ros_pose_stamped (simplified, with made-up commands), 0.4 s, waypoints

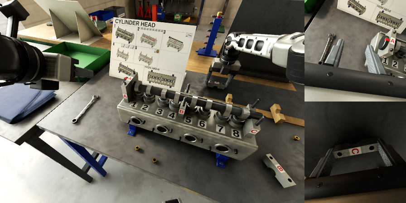R 578 -424 31, 0 0 -100, -43 -90 0, 85. L 442 135 239, 72 -26 -64, -34 -94 0, 45. Base. Head -9 46. Camera 120 -13 432, 68 -11 -72, -16 -99 0
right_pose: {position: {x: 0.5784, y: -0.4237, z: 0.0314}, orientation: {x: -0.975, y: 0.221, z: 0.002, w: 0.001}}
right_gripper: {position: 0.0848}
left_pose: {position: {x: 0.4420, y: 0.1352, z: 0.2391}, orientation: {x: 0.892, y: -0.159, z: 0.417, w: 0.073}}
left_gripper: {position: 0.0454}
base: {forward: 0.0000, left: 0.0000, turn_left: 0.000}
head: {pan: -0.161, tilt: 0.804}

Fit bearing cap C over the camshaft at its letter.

right_pose: {position: {x: 0.5662, y: -0.4143, z: 0.1060}, orientation: {x: -0.975, y: 0.220, z: 0.001, w: -0.003}}
right_gripper: {position: 0.0750}
left_pose: {position: {x: 0.4417, y: 0.1355, z: 0.2391}, orientation: {x: 0.892, y: -0.159, z: 0.417, w: 0.073}}
base: {forward: 0.0001, left: 0.0000, turn_left: 0.000}
